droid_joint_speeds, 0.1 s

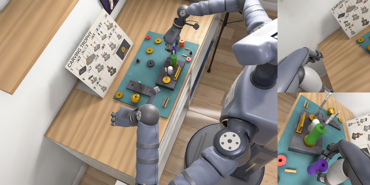R joints 42 65 -58 85 107 -57 -68, 496 -346 875, 0 0 -100, 34 94 0, 28, tips 15 25 124, 24 70 126, 6 67 125, -10 40 66, -21 39 59. L joints 73 63 -49 133 68 -98 60, 447 240 1162, 0 0 -100, -100 0 0, 96, tips 15 12 123, 21 -106 124, 4 -106 125, -13 -107 122, -28 -104 102. Torso joints 762. Base. Camera 151 502 2114, 30 -36 -88, -90 -41 -13

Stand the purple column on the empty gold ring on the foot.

[0.00, 0.00, 0.00, 0.00, 0.00, 0.00, 0.00, 0.73, 0.000, 0.000, 0.000, 0.000, 0.033, 0.000, 0.010, 0.012, 0.001, 0.000, 0.000, 0.000, 0.000, 0.000, 0.000, 0.00, 0.00, 0.00, 0.00, 0.00, 0.00, 0.00, 0.00, 0.000, 0.000, 0.000, 0.000, 0.000, 0.000, 0.000, 0.000, 0.000, 0.000, 0.000, 0.000, 0.000, 0.000, 0.000, 0.000, 0.000, 0.000, 0.00]
